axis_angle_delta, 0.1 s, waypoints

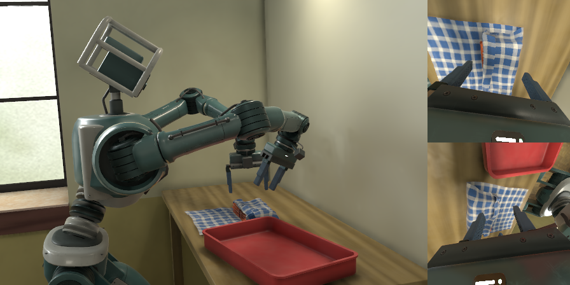R 458 -44 135, -47 10 -88, -81 -44 38, 61. L 444 99 93, 4 3 -100, 98 -19 3, 109. Base. Camera 17 -1373 460, 21 97 -13, 98 -22 -5

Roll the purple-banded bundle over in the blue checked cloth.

right position: 0.2 0.0 0.1; rotation: 0.00 0.50 -0.87 1.8; gripper: 6.4
left position: 0.5 -1.6 -0.1; rotation: -0.20 0.15 0.97 10.4; gripper: 11.0
base: 0.0 0.0 0.0
